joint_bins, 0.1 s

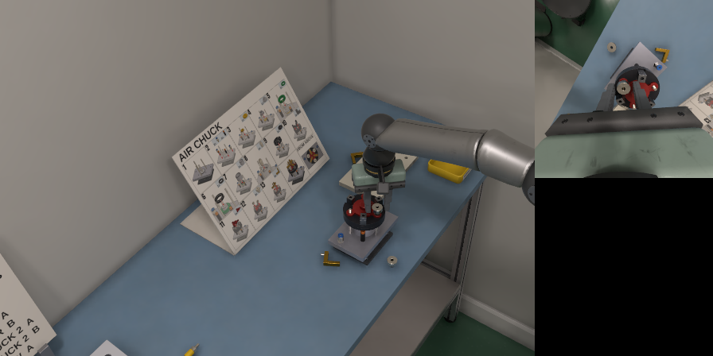R joints -10 29 6 79 -3 72 -137, 593 136 154, 0 0 -100, 46 89 0, 32. Torso joints 435. Base. Camera -197 790 1256, 64 -31 -70, -51 -85 -9

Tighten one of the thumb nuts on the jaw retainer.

129 128 130 128 127 128 118 75 128 128 128 128
